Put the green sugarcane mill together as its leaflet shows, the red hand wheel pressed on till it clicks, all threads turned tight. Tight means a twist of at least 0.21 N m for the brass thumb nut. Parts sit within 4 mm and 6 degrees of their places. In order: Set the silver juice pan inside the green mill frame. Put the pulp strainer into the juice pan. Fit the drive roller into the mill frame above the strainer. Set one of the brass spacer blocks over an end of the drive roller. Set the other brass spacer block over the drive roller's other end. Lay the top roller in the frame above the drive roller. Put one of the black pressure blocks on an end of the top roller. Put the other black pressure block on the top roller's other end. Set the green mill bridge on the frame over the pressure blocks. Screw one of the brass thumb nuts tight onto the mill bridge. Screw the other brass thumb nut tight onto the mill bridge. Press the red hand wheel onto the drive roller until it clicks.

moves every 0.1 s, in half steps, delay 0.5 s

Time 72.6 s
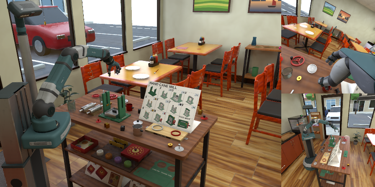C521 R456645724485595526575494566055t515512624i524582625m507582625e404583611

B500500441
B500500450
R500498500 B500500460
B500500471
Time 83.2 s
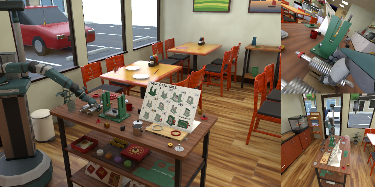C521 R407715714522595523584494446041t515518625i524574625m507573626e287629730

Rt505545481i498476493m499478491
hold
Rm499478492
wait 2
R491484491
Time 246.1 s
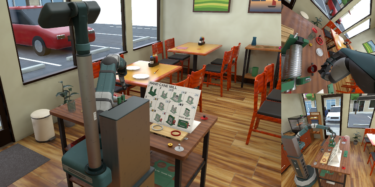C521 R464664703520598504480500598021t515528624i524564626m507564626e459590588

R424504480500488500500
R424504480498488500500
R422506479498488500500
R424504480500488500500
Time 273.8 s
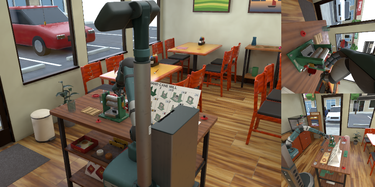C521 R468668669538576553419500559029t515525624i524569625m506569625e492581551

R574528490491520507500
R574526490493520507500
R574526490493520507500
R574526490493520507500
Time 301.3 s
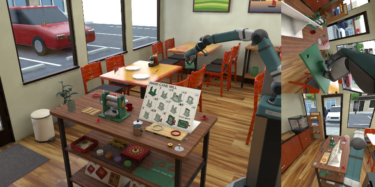C521 R596628742506586550401500513009t516533624i524557626m507558625e687568657

B544500505
B550500504
B555500503
B560500503
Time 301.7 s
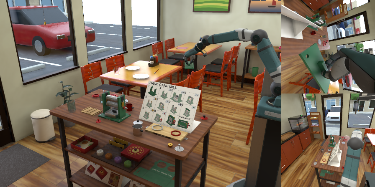C521 R592628736507586550401500514009t516533624i524557626m507558625e682568649

B564500504
B568501504
B570501503
B572501502
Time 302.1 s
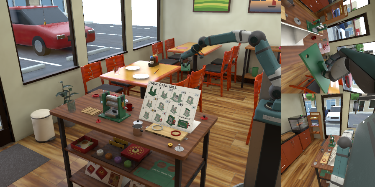C521 R582628720507586550401500514009t516533624i524557626m507558625e671568632

B574501501
B575501501
B574500499
B572500499
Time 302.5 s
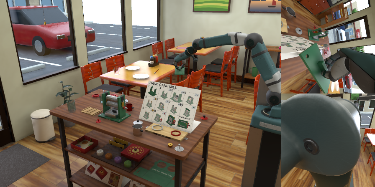C521 R566628696506586550401500513009t516533624i524557626m507558625e656568608

B570500500
B568500501
B565500500
B561500500
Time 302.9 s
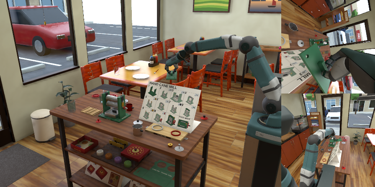C521 R549628668506586550401500513009t516533624i524557626m507558625e639568581

B556500500
B551500500
B545500500
B539500500
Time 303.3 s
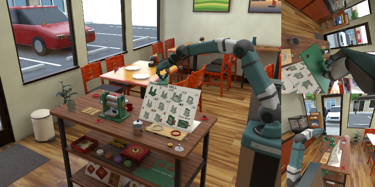C521 R534628643506586550401500513009t516533624i524557626m507558625e624568556

B532500500
B525500500
B517500500
B510500500
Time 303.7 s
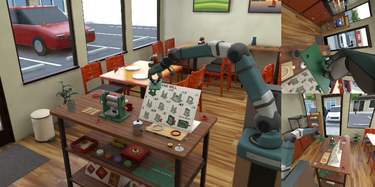C521 R521628624506586550401500513009t516533624i524557626m507558625e612568538

hold
hold
hold
hold
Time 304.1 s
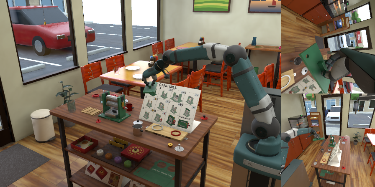C521 R515628613506586550401500513009t516533624i524557626m507558625e606568528

hold
B500500497
B500500484
B500500466
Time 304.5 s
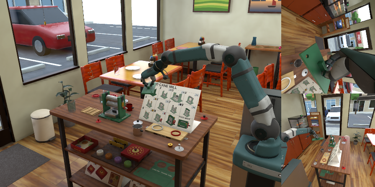C521 R514628611506586550401500512009t516533624i524557626m507558625e606568527

R502498502 B500500452
B500500450
R502498500 B500500459
B500500478
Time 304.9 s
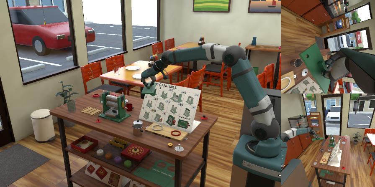C521 R514628612506586550401500513009t516533624i524557626m507558625e606568528

R500498498 B506500494
R499498496 B520500501
B533500502
B538500502
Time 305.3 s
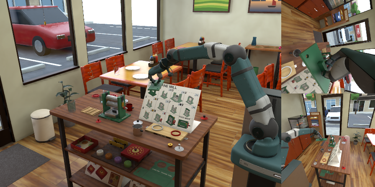C521 R529628629513586549403500526009t516533624i524557626m507558625e608568533

B532500502
B518500501
B507500498
B505500491
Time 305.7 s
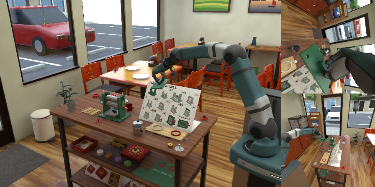C521 R529628628514586548404500529009t516533624i524557626m507558625e604568528

B510500482
B515500474
R498496498 B520500468
B524499461
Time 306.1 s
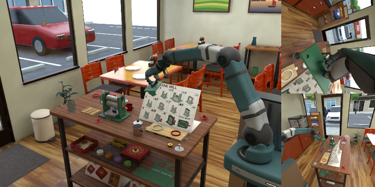C521 R520628618514586549404500528009t516533624i524557626m507558625e598568521

R502498500 B528499453
B533499448
B537498443
R500498500 B540498436
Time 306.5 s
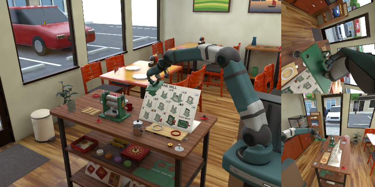C521 R524628621517586548406500533009t516533624i524557626m507558625e595568519

B542497431
B545497428
B548497424
B550496421
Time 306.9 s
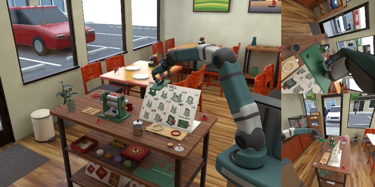C521 R534628627523586545411500546009t516533624i524557626m507558625e589568516

B552496417
R502498500 B553496417
B554496416
B553495414
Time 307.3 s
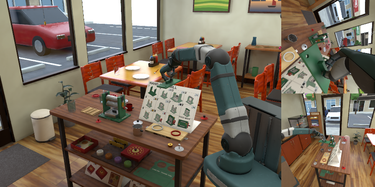C521 R549628633532586539423500564009t516533624i524557626m507558625e580568512

B553495415
B553496418
B552496421
B550496420
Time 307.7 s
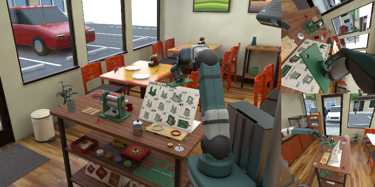C521 R568628635541586530441500581009t516533624i524557626m507558625e568568510

B548496423
B546496428
B543497432
B540497437
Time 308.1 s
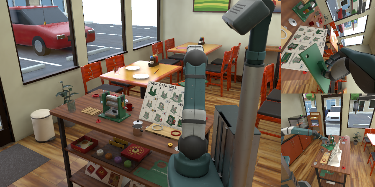C521 R586628633547586519463500593009t516534624i524557626m507558625e556568512

B537497442
R500498500 B533498448
B529498456
B525498462
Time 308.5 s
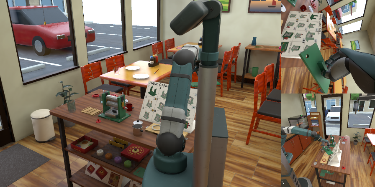C521 R603628626550586508485500599009t516533624i524557626m507558625e546568516

B521498468
B516499476
R498498500 B511499484
R498498500 B506499490
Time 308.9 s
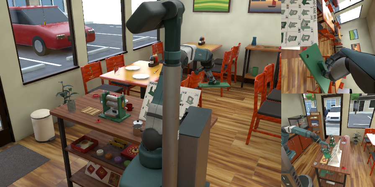C521 R614628620551586499502500600009t516534624i524557626m507558625e539568520

hold
B503499497
B508499497
B513499499
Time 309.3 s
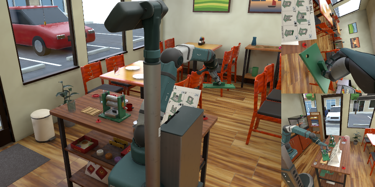C521 R618628616550586495511500599009t516533624i524557626m507558625e536568522

B518499502
B523499504
B528499505
B532500508
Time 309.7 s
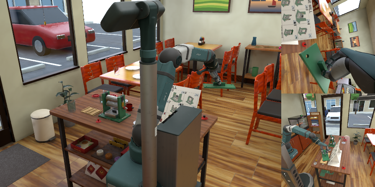C521 R619628615550586494512500599009t516533624i524557626m507558625e535568523

B537500509
B541500508
B545500507
B549501508
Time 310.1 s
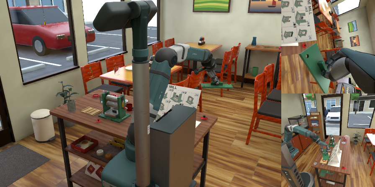C521 R614628618550586494513500599009t516533624i524557626m507558625e527568528

B553501508
B556501506
B560501505
B563501505
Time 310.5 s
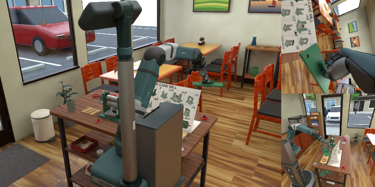C521 R600628627550586494513500599009t516533624i524557626m507558625e513568537

B566502504
B568502503
B570501501
B572501499
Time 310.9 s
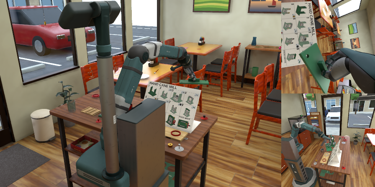C521 R579628640550586494512500599009t516533624i524557626m507558625e492568550

B574501499
B575501499
B576501499
B577501499
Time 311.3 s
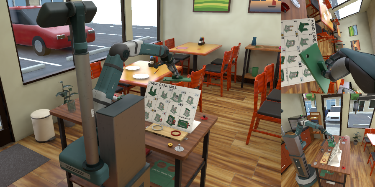C521 R554628656550586494511500599009t516534624i524557626m507558625e467568565

B577501498
B577501498
B576501498
B576500498
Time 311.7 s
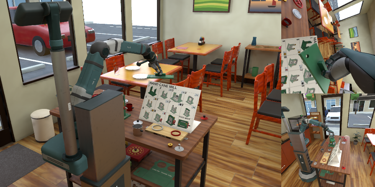C521 R527628672550586494511500599009t516533624i524557626m507558625e440568581

B575500498
B574500499
B572500500
B570500500
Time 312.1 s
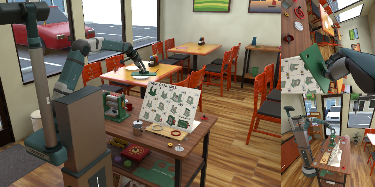C521 R498628689550586494511500599009t516534624i524557626m507558625e412568598

B568500500
B566500500
B563500500
B560500500
